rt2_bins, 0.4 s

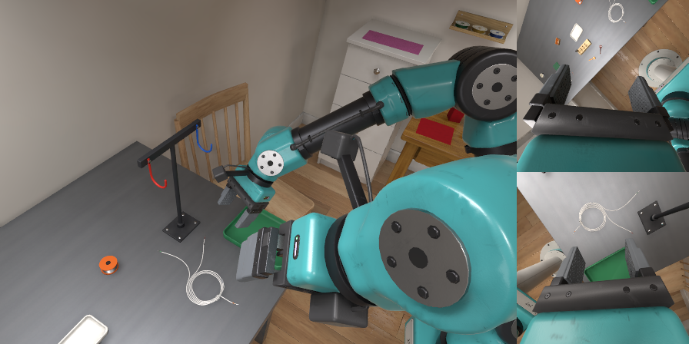R 639 -212 217, 35 38 -86, 81 -58 7, 65. L 471 92 536, 44 -25 -86, -88 -32 -35, 94. Camera 473 289 849, 17 -71 -69, -95 -31 9

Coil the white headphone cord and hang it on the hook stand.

0 134 184 76 139 131 147 120 128 128 128 128 128 128 0
